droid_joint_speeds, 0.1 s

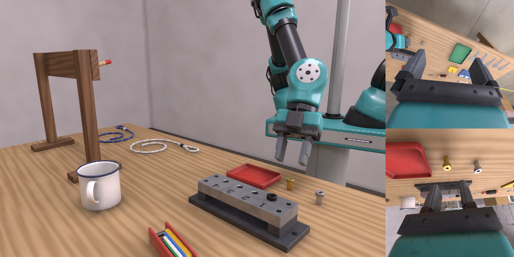R joints -22 54 102 -89 28 100, 719 43 881, 50 0 -86, -1 100 0, 40. L joints -11 24 93 -21 68 20, 610 268 1116, 0 0 -100, 0 100 0, 94. Camera 1326 213 1106, -78 -57 -25, -58 81 -2

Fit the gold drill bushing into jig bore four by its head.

[0.02, 0.02, 0.05, -0.14, 0.00, 0.14, 0.58, 0.00, 0.00, 0.00, 0.00, 0.00, 0.00, 0.00]
